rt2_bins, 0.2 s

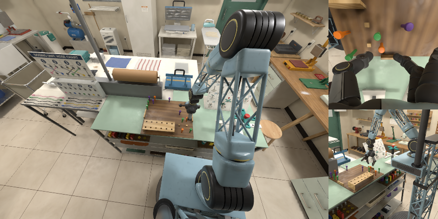R 583 90 1012, 1 0 -100, 100 3 1, 53, tips 0 -39 175, 30 124 158, 0 37 178, -30 124 157. Base. Camera 12 216 1847, 58 10 -81, 16 -99 0

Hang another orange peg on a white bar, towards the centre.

0 127 129 128 128 128 128 167 128 128 128 128 128 128 128 128 128 128 128 128 128 128 128
